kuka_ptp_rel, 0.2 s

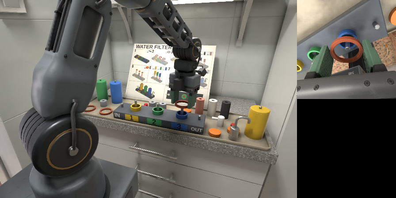R joints 24 17 109 0 55 -4, 442 -172 100, -1 0 -100, -34 -94 0, 57. Torso joints 404. Camera -133 -261 364, 85 33 -40, 36 -93 -2

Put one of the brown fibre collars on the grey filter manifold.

PTP_REL {A1 0.22, A2 0.37, A3 1.83, A4 0.09, A5 -2.72, A6 -0.28}
GRIP(54.2)
